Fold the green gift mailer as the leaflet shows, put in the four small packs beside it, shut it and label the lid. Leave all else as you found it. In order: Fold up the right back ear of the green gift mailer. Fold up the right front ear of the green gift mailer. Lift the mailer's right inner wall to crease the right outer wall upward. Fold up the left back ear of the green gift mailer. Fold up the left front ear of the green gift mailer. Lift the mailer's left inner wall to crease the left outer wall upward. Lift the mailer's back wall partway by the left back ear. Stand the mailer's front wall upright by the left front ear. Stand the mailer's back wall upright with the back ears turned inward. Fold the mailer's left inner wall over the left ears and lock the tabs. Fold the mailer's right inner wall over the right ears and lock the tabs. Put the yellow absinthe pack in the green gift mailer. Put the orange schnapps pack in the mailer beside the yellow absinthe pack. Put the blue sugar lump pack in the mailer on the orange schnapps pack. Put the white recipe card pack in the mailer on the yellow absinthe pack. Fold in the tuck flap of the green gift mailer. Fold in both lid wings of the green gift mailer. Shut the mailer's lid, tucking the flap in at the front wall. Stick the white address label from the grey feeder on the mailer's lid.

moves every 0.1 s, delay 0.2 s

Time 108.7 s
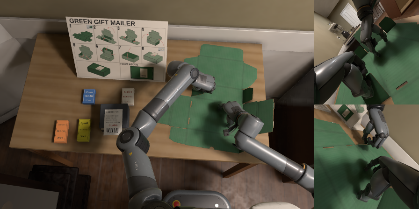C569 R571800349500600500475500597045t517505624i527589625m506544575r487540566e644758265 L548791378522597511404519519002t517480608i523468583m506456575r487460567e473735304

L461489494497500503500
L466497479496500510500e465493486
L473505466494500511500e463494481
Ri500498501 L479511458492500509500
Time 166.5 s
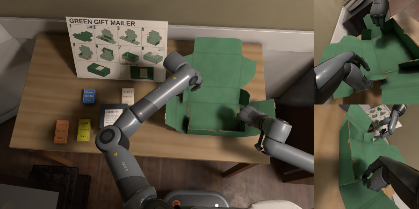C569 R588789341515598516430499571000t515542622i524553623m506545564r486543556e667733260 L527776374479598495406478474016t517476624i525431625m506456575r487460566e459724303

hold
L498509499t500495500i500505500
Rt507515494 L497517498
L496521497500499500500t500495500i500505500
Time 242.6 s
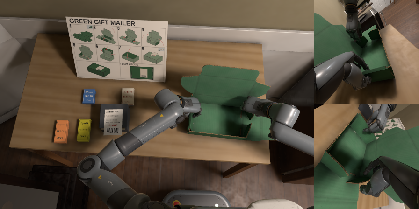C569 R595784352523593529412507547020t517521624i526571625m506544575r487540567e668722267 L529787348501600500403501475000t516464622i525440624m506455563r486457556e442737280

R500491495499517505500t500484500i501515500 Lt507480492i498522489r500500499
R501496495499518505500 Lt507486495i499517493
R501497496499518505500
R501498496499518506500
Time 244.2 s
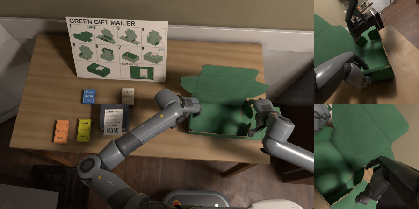C569 R595775343510599505493496600056t516497623i528595625m506544575r487540567e665735261 L529787348501600500403501475000t517464622i525440624m506455563r486457556e442737280

R502504496499517505500
R501510496499516504500
R501511497499511503500
R500506498499505501500
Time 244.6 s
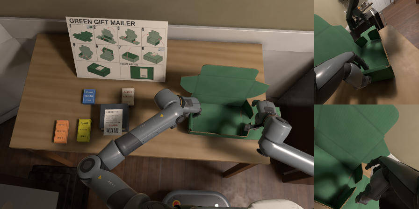C569 R596775341502600502519498598056t516497623i528595625m506544575r487540567e662740261 L529787348501600500403501475000t517464622i525440624m506455563r486457556e442737280

hold
hold
hold
hold
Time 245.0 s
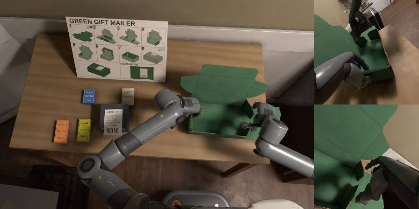C569 R596778340500600500530500596056t516497623i528595625m506544575r487540567e660743261 L529787348501600500403501475000t517464622i525440624m506455563r486457556e442737280

hold
R500499500
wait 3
R499502503500499500500 Lt505485495
R498503506
R498504508500498500500
R498504507
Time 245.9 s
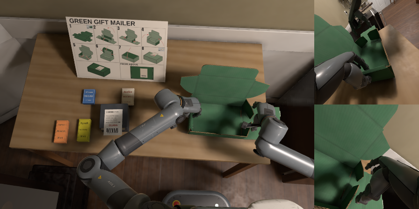C569 R596778341500600500529500596056t516497623i528595625m506544575r487540567e660743261 L529787348501600500403501475000t517464622i525440624m506455563r486457556e442737280

R499503504
hold
hold
hold
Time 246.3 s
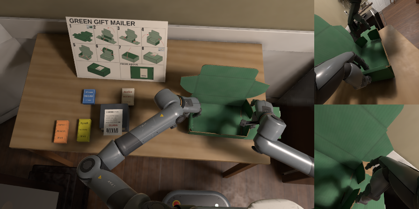C569 R595780344500600500527500596056t516497623i528595625m506544575r487540567e659744263 L529787348501600500403501475000t517464622i525440624m506455563r486457556e442737280

R499501500
R498502500
R499503499
R500504499
R500505500
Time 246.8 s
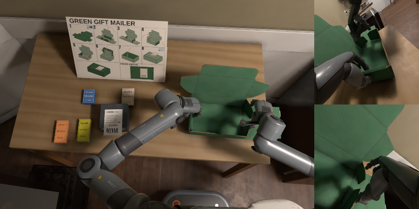C569 R595780344500600500527500596056t516497623i528595625m506544575r487540567e659744263 L529787348501600500403501475000t517464622i525440624m506455563r486457556e442737280

R499504500
R499502500
hold
R500502500
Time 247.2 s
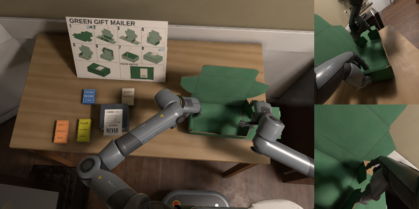C569 R595782344500600500527499596056t516497623i528595625m506544575r487540567e658745262 L529787348501600500403501475000t517464622i525440624m506455563r486457556e442737280

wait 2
R500504500
R500506500
Rt501501501
Ri500501500
hold
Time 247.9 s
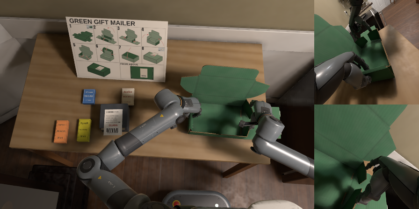C569 R595782344500600501527499596057t516496623i528595625m506544575r487540567e658745262 L529787348501600501403501475000t517464622i525440624m506455563r486457556e442737280

R500507499
Rt502502500i500497500
Rt501504500i500495500
R500508499
R500509499t501505500i500494500
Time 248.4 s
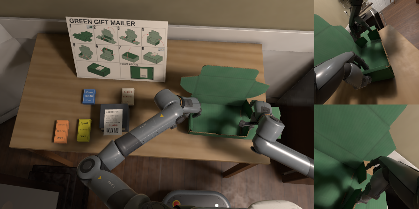C569 R595782344500600501527499596056t516497624i528595625m506544575r487540567e658745262 L529787348501600501403501475000t517464622i525440624m506455563r486457556e442737280

R500509499500500500500t501506500
Rt501507501 Lt504486495
R501510499t501505501
Rt501512501i499487501m500500498r500500499
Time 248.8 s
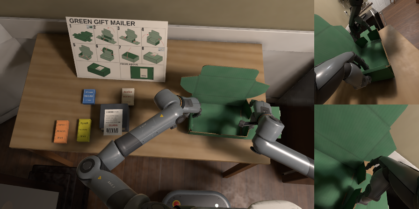C569 R594782344499600501527499596056t516496623i528594624m506544575r487540567e658745262 L529787348501600501403501475000t517463622i525440624m506455563r486457556e442737280

Rt501519501i498479501m500500497r500500497
Rt502525500i498474499
Rm500500497r500500497
Rt501509499i499486499m500500497r500500497
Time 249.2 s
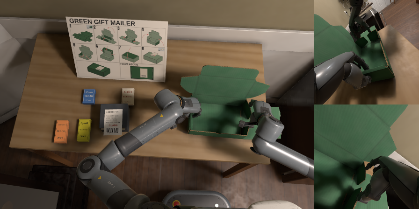C569 R594782344499600502527498596047t516503624i528591625m506544573r487540566e658745262 L529787348501600501403501475000t516463622i525440624m506455563r486457556e442737280

Rt499484500i501510500m500500503r500500503
R501507498i502519501
Ri502522501
Ri502519500
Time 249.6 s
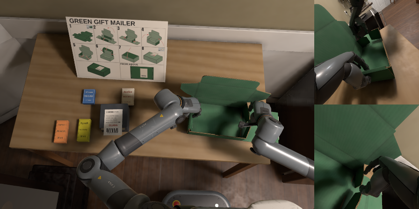C569 R594783344499600503527497596023t517519624i526573624m506544571r487540563e658745261 L529787348501600501403501475000t516464622i525440624m506455563r486457556e442737280

Ri501514499
hold
R500506501
Ri500501500
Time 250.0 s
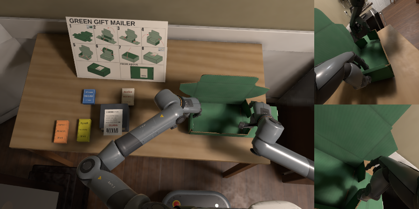C569 R594783343499600503527497596048t516505624i528594625m506544575r487540566e658745261 L530787348501600501403501475000t517464622i525440624m506455563r486457556e442737280

Ri500499500
Ri500497500
Ri499495500
R501505500i499494500
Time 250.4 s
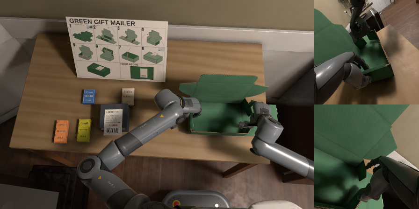C569 R594783344500600503527497596050t516504624i528597624m506544575r487540566e658745261 L529787348501600501403501475000t517464622i525440624m506455563r486457556e442737280

Ri499493501
Ri499492501
Ri499491501
Ri499490501
R501505498i499489501
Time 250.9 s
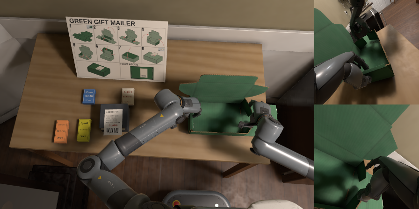C569 R594783344500600503527497596049t516504624i528595624m506544575r487540566e658745261 L529787348501600501403501475000t517464622i525440624m506455563r486457556e442737280

R500505498496501500500i499488501
R499504499494504500500i499488501
R499504500493506500500e493501512
R498504500492506500500i499490501
R499504499493505500500
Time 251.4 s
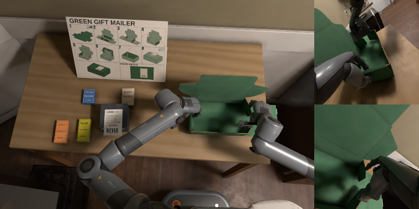C569 R594783344499600501529499596046t516504624i528590625m506544575r487540566e657746263 L529787348501600501403501475000t517464622i525440624m506455563r486457556e442737280

hold
R500506498
hold
Ri500497500
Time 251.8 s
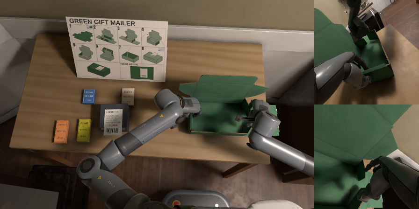C569 R593782344499600496536505593044t516504624i527585625m506544575r487540567e655746266 L529787348501600501403501475000t517464622i525440624m506455563r486457556e442737280

Ri500499500
Ri500501500
R500500500500500500500
Ri500502500
Ri500502500
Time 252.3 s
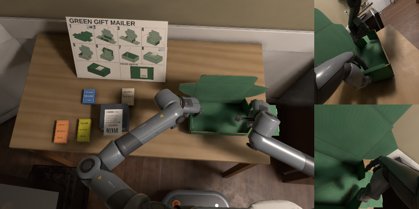C569 R593782344499600495536505593043t516504624i527584625m506544575r487540567e655746266 L529787348501600501403501475000t517464622i525440624m506455563r486457556e442737280

Ri500503500
Ri500504500
Ri500504500
Ri500505500
R500502501
R500503501i500505499
R500504501 Lt503487496i499518492
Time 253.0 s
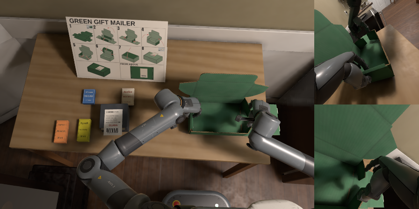C569 R593782344499600496536504593045t516504624i527587625m506544575r487540567e655746266 L529787348501600501403501475000t517464622i525440624m506455563r486457556e442737280

hold
Ri500504500
Ri500505500
Rt500497500
Rt499492500
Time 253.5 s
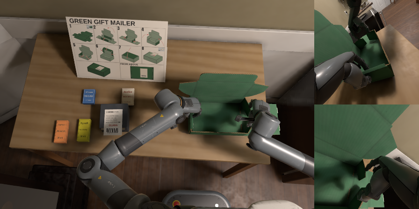C569 R593782344499600496536504593045t516504624i527588625m506544575r487540567e655746266 L529787348501600501403501475000t517464623i525440624m506455563r486457556e442737280

Rt498487499
Rt498485497
Rt498484495
Rt498484494
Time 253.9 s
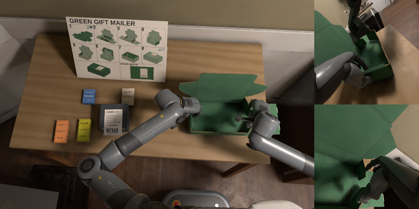C569 R593782344499600496536504593053t515496624i527589625m506544575r487540567e655746266 L529787348501600501403501475000t517464623i525440624m506455563r486457556e442737280

Rt499488495
Rt499491496
Rt499493496
hold
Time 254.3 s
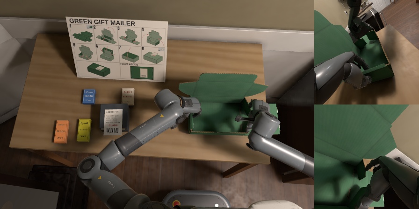C569 R593782344499600496536504593071t513478618i527589625m506544575r487540567e655746266 L529787348501600501403501475000t517464623i525440624m506455563r486457556e442737280

hold
hold
Rt500497498
hold
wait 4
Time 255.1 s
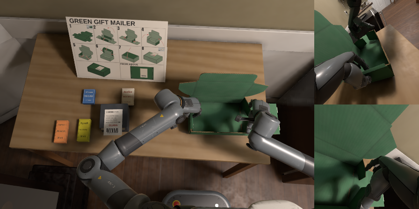C569 R593782344499600496536504593080t512470613i527589625m506544575r487540567e655746266 L529787348501600501403501475000t517464623i525440624m506455563r486457556e442737280

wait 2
R501500501
R501496501
R500492500
R500490496
R500493493
R500497492
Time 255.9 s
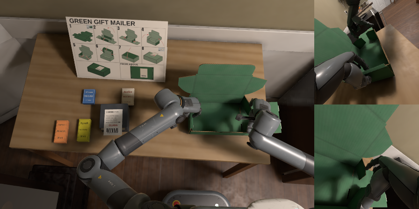C569 R593780344499600495536505593082t512470613i528592625m506544575r487540567e655746267 L529787348501600500403501475000t517464623i525441624m506455563r486457556e442737280

R500499495
R500499498
hold
hold
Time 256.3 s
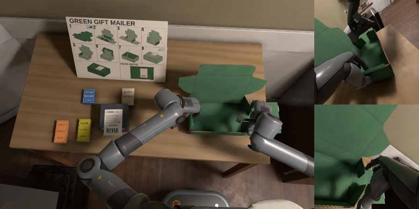C569 R593778342499600495536505593082t512470613i528592625m506544575r487540567e656746266 L529787348501600501403501475000t516464623i525441624m506455563r486457556e442737280

Ri500503500
Ri501512498 Lt503486495
Ri502518495
Ri502518494
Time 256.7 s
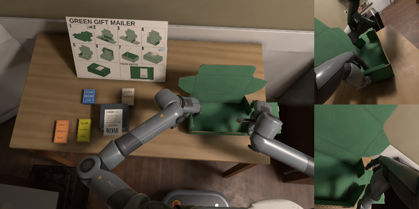C569 R593778342499600495536505593083t512470613i528594625m506544575r487540567e656746266 L529787348501600501403501475000t516464623i525441624m506455563r486457556e442737280

Ri502517493
Ri501514493
Ri501511494
Ri501507496
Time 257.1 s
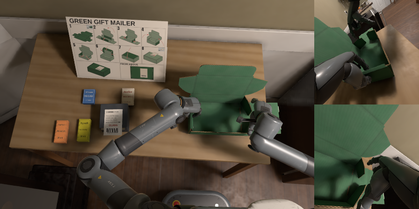C569 R593778342499600495536505593094t512470613i530617618m506544575r487540567e656746266 L529787348501600501403501475000t516464623i525441624m506455563r486457556e442737280

hold
Ri500503498
Ri500502499
hold
R500501500
R498503498502499500500
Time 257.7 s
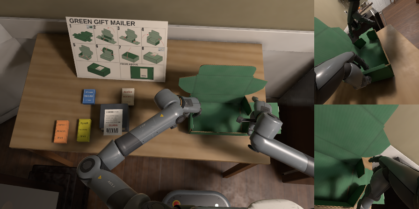C569 R593778342499600495536505593096t512470613i531627611m506544575r487540567e656746266 L529787348501600501403501475000t516464623i525441624m506455563r486457556e442737280

R496506497503498499500
R495508496503497499500
R495508496504497500500
R496509497504497500500
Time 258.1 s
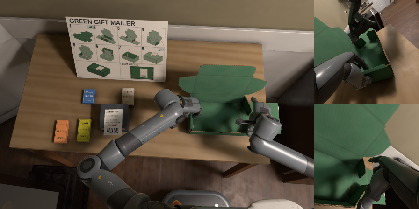C569 R592780341500600498534502594096t512470613i531628611m506544575r487540567e656746265 L529787348501600500403501475000t516464623i525441624m506455563r486457556e442737280

R497510498
R499507498501499500500
hold
R500500500
